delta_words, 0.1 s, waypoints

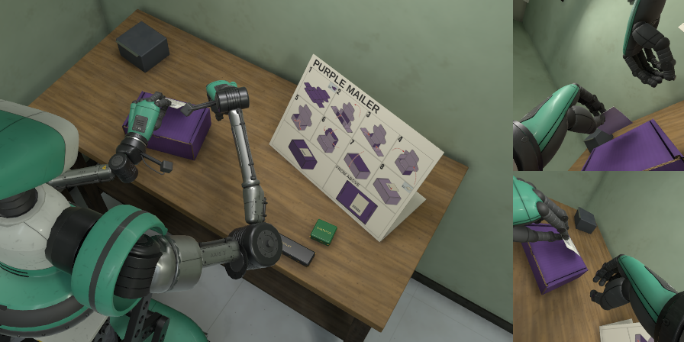R -106 1136 919, -3 100 9, -28 -10 95, 16, tips 15 32 124, 21 63 125, 4 63 125, -12 64 122, -28 66 109. L -246 1136 943, 26 51 82, -15 86 -49, 0, tips 15 -42 123, 24 -52 125, 6 -53 125, -10 -43 56, -22 -42 51. Base. Camera 2103, 0 84 54, 100 0 0

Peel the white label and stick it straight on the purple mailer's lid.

R left 23 down 6 away 26 tipaway 2 ccw 5 tipleft 1 close 8t500509498i500495499m500497500r500497500l500498500 L right 3 down 19 tipnear 1 cw 1t502486494i498507497m500507497r500500500l501501501 B500500500
